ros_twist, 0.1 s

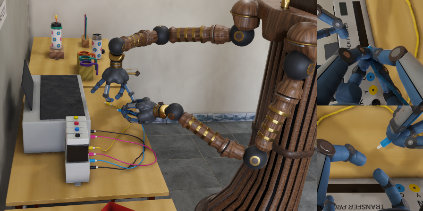R 742 -256 113, 0 0 -100, 77 64 0, 25, tips 0 -23 163, 134 0 167, 0 22 163, -138 0 165. L 697 -199 81, 62 -73 -28, -66 -31 -68, 1, tips 0 11 179, 10 1 179, 0 -10 179, -12 -1 179. Base. Camera 1213 1594 959, -33 -85 -41, -94 32 9

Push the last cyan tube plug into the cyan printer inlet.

right_twist: {linear: {x: 0.015, y: -0.107, z: 0.134}, angular: {x: 0.02, y: 0.02, z: 0.09}}
right_gripper: {position: 0.026}
right_thumb: {thumb_x: 0.000, thumb_y: 0.000, thumb_z: 0.000}
right_index: {index_x: 0.000, index_y: 0.000, index_z: 0.000}
right_middle: {middle_x: 0.000, middle_y: 0.000, middle_z: 0.000}
right_ring: {ring_x: -0.010, ring_y: 0.000, ring_z: -0.012}
left_twist: {linear: {x: 0.011, y: 0.010, z: -0.004}, angular: {x: 0.02, y: 0.03, z: 0.07}}
left_gripper: {position: 0.000}
left_thumb: {thumb_x: 0.000, thumb_y: 0.000, thumb_z: 0.000}
left_index: {index_x: 0.000, index_y: 0.000, index_z: 0.000}
left_middle: {middle_x: 0.000, middle_y: 0.000, middle_z: 0.000}
left_ring: {ring_x: 0.000, ring_y: 0.000, ring_z: 0.000}
cmd_vel: {linear: {x: 0.000, y: 0.000}, angular: {z: 0.00}}
